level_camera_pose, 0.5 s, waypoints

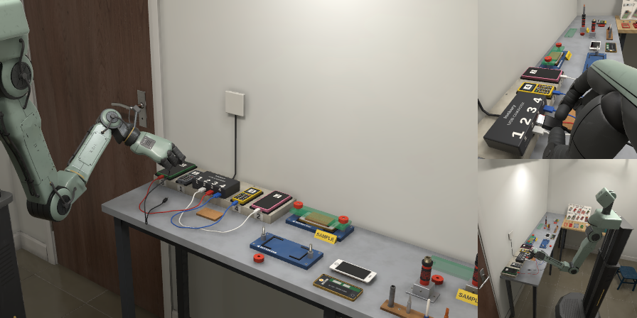R -207 774 1833, 42 78 47, 79 -6 -61, 4, tips 22 39 128, 25 70 131, 8 54 76, -14 52 67. Base. Camera 1728, 0 38 92, 100 0 0
R448693708542578547579494439004t500500500i500500500m500500500r500500500 B500500500

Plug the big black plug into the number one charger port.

R456716710519597513572495431001t501510496i502489494
